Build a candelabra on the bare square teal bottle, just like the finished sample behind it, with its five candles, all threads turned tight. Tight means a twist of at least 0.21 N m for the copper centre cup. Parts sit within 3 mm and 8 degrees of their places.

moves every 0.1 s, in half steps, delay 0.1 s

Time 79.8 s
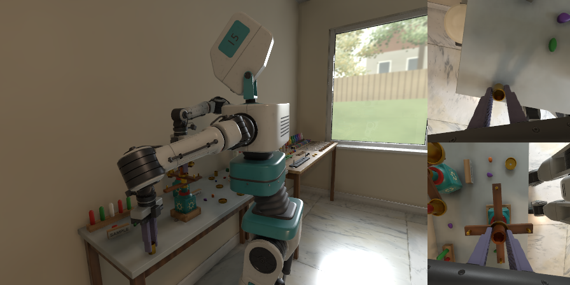C509 R459572505500600500557500418031e505495564 L436624435500600500533500594026e458529368

R500500500498608499500e505476491
R500500500498608499500
R500500500500608500500
R500500500500608500500
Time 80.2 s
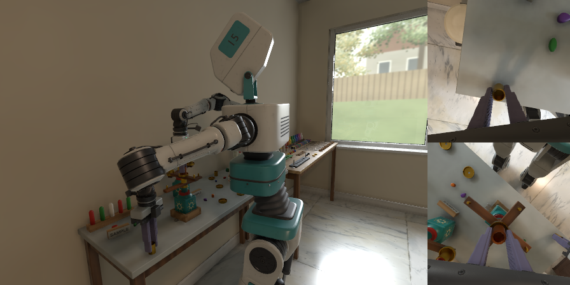C509 R459572505500600500479500402031e506490562 L436624435500600500533500594026e458529368

R500500500500608500500
R500500500500606500500
R500500500500606500500
R500500500500608500500
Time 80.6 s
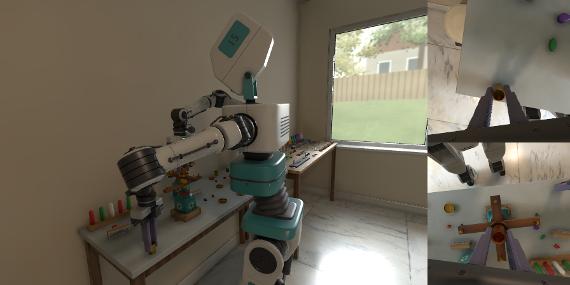C509 R459572505500600500414500448031e507486560 L436624435500600500533500594026e458529368

R500500500500608500500
R500500500500600500510
R500500500500564500508
R500500500500526500500
